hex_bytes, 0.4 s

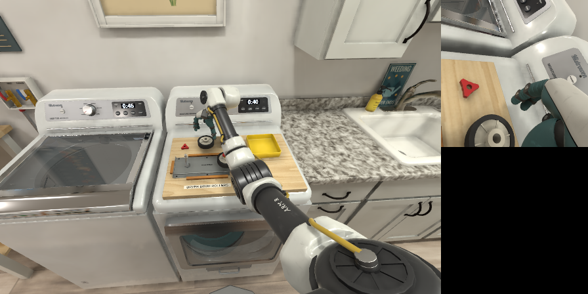R -67 482 667, -1 100 4, -78 -3 63, 87, tips 15 -4 125, 24 97 126, 6 98 125, -10 40 66, -21 39 59. Base. Head -33 40. Camera 1544, 0 65 76, 100 0 0

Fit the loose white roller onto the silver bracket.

8048079C9800800800185800800800800800800800800800800800800800800800800800800800800
